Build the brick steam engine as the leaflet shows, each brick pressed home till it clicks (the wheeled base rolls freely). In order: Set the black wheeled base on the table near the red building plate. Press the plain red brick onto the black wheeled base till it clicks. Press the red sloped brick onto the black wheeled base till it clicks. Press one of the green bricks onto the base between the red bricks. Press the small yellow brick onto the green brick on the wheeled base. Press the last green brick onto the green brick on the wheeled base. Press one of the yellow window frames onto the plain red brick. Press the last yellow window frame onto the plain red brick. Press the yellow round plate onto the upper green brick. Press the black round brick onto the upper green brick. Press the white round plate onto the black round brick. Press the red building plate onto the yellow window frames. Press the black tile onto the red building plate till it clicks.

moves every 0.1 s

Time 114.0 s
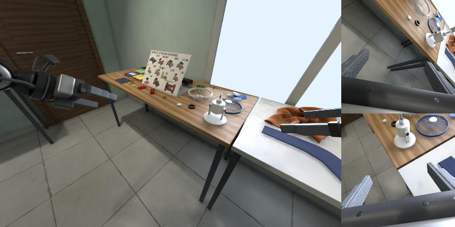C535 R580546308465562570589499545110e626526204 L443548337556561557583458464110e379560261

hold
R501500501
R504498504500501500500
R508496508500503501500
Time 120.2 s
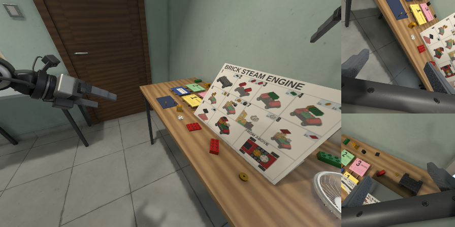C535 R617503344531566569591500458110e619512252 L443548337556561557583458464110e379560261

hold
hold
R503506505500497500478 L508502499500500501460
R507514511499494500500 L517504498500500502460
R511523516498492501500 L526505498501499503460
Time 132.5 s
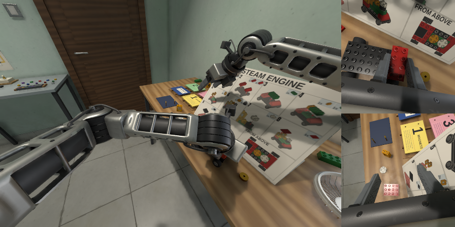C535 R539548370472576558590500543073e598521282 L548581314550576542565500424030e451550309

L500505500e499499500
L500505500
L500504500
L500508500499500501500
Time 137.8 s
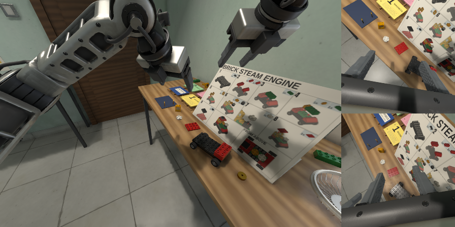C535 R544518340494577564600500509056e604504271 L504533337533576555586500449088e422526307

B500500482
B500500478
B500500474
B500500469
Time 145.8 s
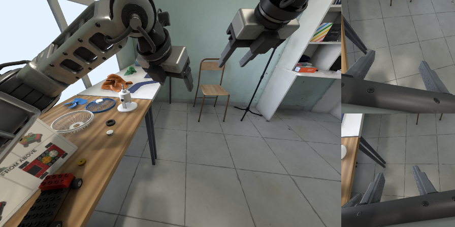C535 R544518340494576564600500509056e604504274 L504533337533576555586500449088e423526310

B445500501
B450500500
B455500500
B460500500
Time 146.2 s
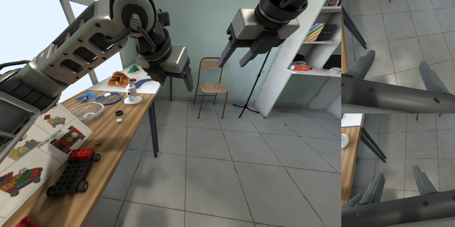C535 R544518340494576564600500509056e604504273 L504533337533576555586500449088e423526309

B467500500
B473500500
B480500500
B487500500
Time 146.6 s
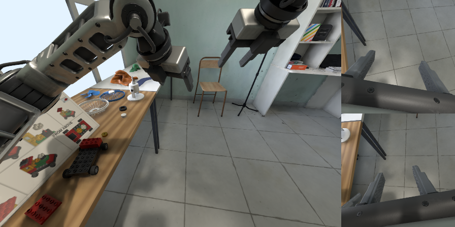C534 R544518340494576564600500509056e604504271 L504533337533576555586500449088e422526308

B494500500
B499500505
B500500517
B500500531
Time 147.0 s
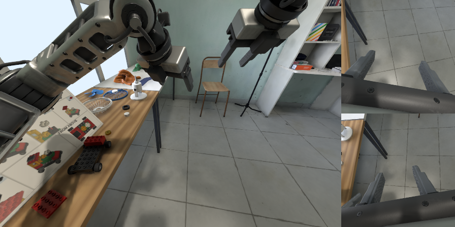C535 R544518340494577564600500509056e604504269 L504534337533577555586500449088e423526308

R499500500 L499500500500499500500 B500500545
L499500500 B500500556
R499500501 L499500500 B499500565
B499500571
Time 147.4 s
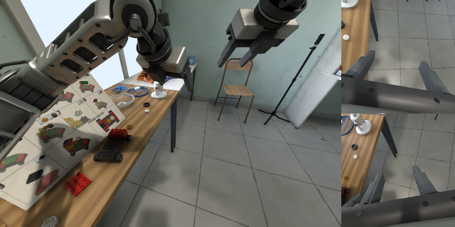C535 R543518341494577564600500509056e605504268 L503534337533577555586500449088e425526309

R499500500 B500500573
B500500571
B500500566
B500500559
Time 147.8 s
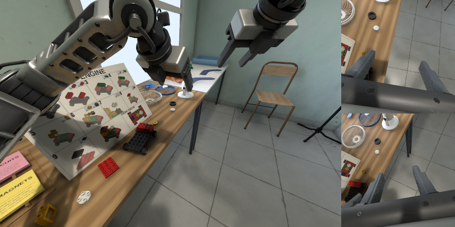C535 R543518341494577564600500509056e605504268 L504533337533576555586500449088e424526309

B500500549
R501500499 B500500536
B500500521
L501500500
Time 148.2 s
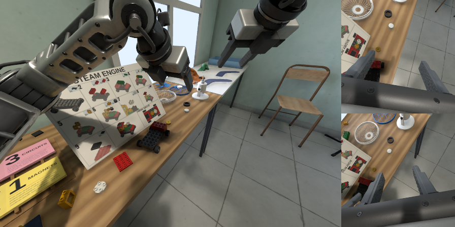C535 R543518340494577564600500509056e604504270 L504533337533576555586500449088e422526307

R501500500 L502500500
hold
hold
R500500500
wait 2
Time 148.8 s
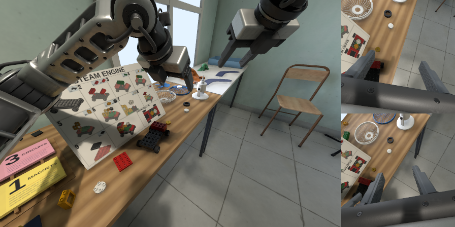C535 R544518340494577564600500509056e604504270 L504533337533577555586500449088e423526307

L494497506500501500500
L487494512500502500500
L479491518500503500500
L473488522499504500500
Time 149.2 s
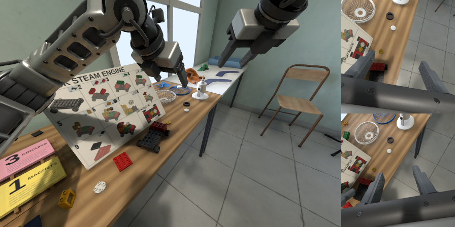C535 R544518340494577564600500509056e604504270 L499531341534577555585500447088e419526306

L466485526499505501500
L462484527500506501500
L458483526500506500500
L456483524499506500500
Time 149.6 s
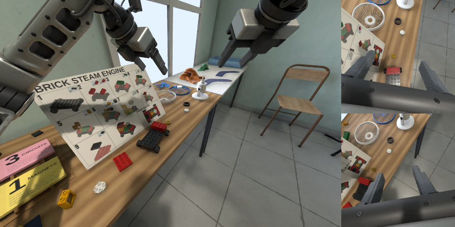C535 R544518340494577564600500509056e604504270 L483524353538577551580500440088e410526302

L455482522500506501500
L454483520500506501500
L453485518500506501500
L452486516500506501500
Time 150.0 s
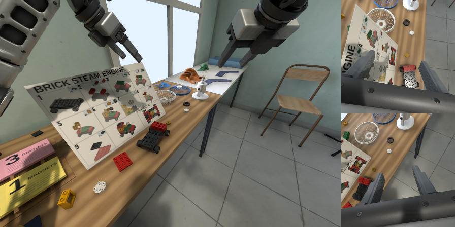C535 R544518340494577564600500509056e604504270 L463517362542578546574500433088e404524298

L450487513500506501500
L449490510499506501500
L448493507499506501500
L448495504500506501500
